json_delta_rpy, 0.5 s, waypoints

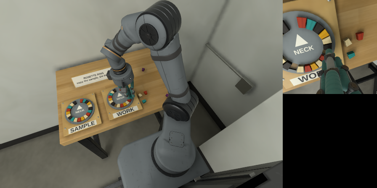R 418 45 54, -8 -14 -99, 50 -86 8, 17. Base. Head -22 56. Camera 6 142 682, 52 -21 -83, -37 -93 0

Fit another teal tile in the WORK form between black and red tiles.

{"arm": {"position": {"x": 0.7, "y": 0.9, "z": -13.8}, "grip": 0.09}, "head": {"pan": 0.1, "tilt": -0.2}}
